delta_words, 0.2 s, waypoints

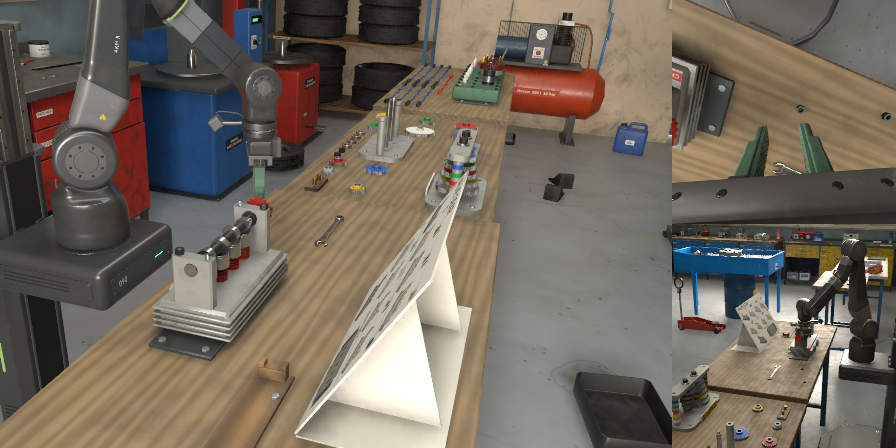R -139 460 1227, 0 100 -1, -18 1 98, 32. Base. Camera 1400, 2 40 92, 100 -5 0

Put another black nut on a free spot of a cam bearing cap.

R right 6 down 30 away 26 ccw 13 B500500500
